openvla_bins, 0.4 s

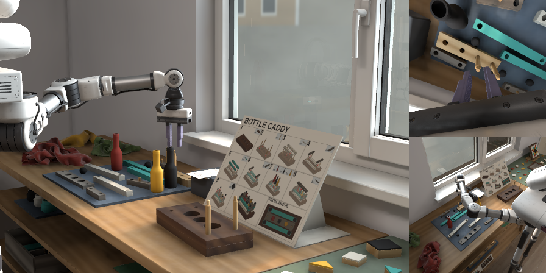R -104 23 2095, 0 98 18, -95 -6 29, 24. Base. Camera 538, 0 -98 -18

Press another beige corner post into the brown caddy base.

128 143 131 128 128 128 56 128 128 128
